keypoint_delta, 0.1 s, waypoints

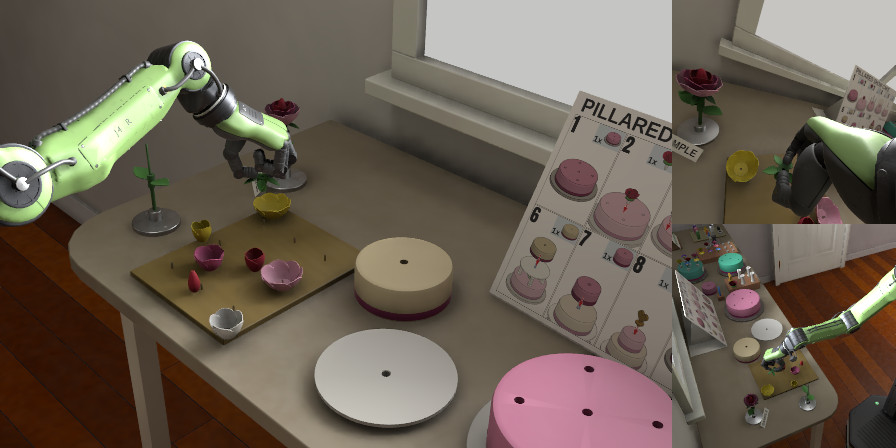R -110 628 1148, -1 100 9, 99 0 13, 4, tips 18 32 107, 18 59 109, 6 44 67, -10 41 60. Base. Camera 734, 0 52 85, 100 0 0

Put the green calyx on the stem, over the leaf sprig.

R473486509503499498494499499t500502499i501495497m500500500r500499501 B500500500
